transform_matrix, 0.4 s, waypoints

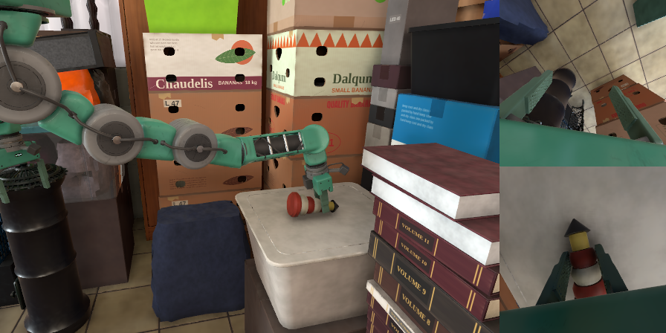R 418 -837 661, 17 -22 -96, -97 -21 -12, 41. L 327 58 743, 0 -9 -100, -89 46 -4, 104. Base. Camera -527 -631 1119, 95 3 -32, 3 -100 0
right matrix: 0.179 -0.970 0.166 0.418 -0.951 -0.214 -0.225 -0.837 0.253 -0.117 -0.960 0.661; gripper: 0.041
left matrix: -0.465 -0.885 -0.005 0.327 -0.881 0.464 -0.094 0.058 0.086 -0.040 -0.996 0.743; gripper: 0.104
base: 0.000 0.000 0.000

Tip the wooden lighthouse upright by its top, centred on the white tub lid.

right matrix: 0.181 -0.971 0.157 0.417 -0.951 -0.214 -0.225 -0.835 0.252 -0.108 -0.962 0.670; gripper: 0.040
